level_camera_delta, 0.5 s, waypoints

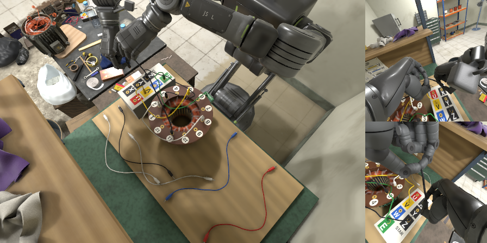R -222 562 455, 31 95 -10, -45 6 -89, 1, tips 18 34 107, 19 55 109, 6 45 63, -10 42 57, -22 41 51. L -189 464 425, -37 91 17, 73 17 66, 0, tips 18 -39 107, 19 -51 108, 7 -45 63, -10 -43 56, -22 -42 51. Base. Camera 832, -2 93 37, 100 2 0

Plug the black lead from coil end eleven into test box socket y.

R500599500498502502499t502518489i503483488m500500501r500502499l501499500 L503602499501500500500t502482488i503516488m500501501r500500500l501501500 B500500500
